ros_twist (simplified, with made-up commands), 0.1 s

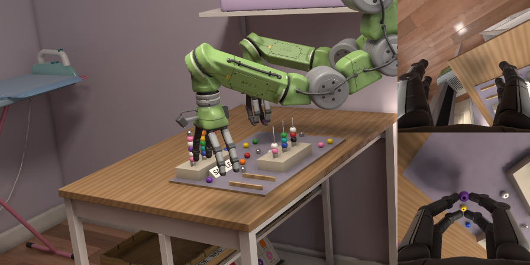R 579 -139 93, 1 -1 -100, -73 69 -1, 15, tips 19 -15 146, 18 16 146, -18 7 144, -18 -9 144. L 408 435 157, 0 -1 -100, 84 -54 0, 126, tips 18 74 147, 18 -74 147, -18 -74 147, -18 74 147. Base. Camera -432 1773 676, 53 -80 -27, -85 -52 -11

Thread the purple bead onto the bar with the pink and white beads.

right_twist: {linear: {x: -0.120, y: 0.177, z: 0.086}, angular: {x: -0.01, y: 0.00, z: 0.54}}
right_gripper: {position: 0.000}
right_thumb: {thumb_x: 0.000, thumb_y: 0.000, thumb_z: 0.000}
right_index: {index_x: 0.000, index_y: 0.000, index_z: 0.000}
right_middle: {middle_x: 0.000, middle_y: 0.000, middle_z: 0.000}
right_ring: {ring_x: 0.000, ring_y: 0.000, ring_z: 0.000}
left_twist: {linear: {x: 0.000, y: 0.000, z: 0.000}, angular: {x: 0.00, y: 0.00, z: 0.00}}
left_gripper: {position: 0.126}
left_thumb: {thumb_x: 0.000, thumb_y: 0.000, thumb_z: 0.000}
left_index: {index_x: 0.000, index_y: 0.000, index_z: 0.000}
left_middle: {middle_x: 0.000, middle_y: 0.000, middle_z: 0.000}
left_ring: {ring_x: 0.000, ring_y: 0.000, ring_z: 0.000}
cmd_vel: {linear: {x: 0.000, y: 0.000}, angular: {z: 0.00}}
